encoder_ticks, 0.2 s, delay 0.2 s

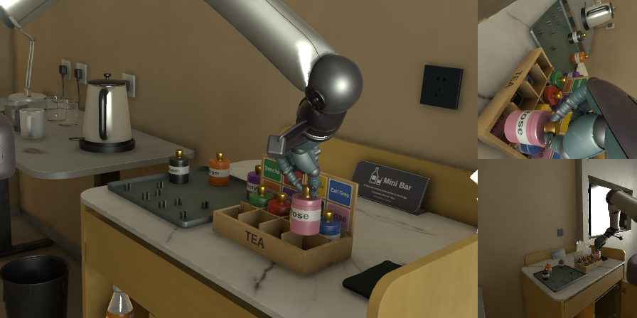R joints 27 59 -31 77 -108 -83 1, 539 -283 140, 49 -2 -87, 3 100 0, 4, tips 15 33 124, 17 61 126, 7 44 68, -10 40 60, -20 39 54. Torso joints 731. Base. Camera -142 -871 417, 65 72 -25, 75 -66 5
2358,2718,1700,2919,817,1106,2058,4,15,33,124,17,61,126,7,44,68,-10,40,60,-20,39,54,731,0,0,2048

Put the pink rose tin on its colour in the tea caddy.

2372,2736,1713,2912,838,1104,2060,0,17,48,119,18,46,121,7,44,68,-10,40,60,-20,38,54,731,0,0,2048
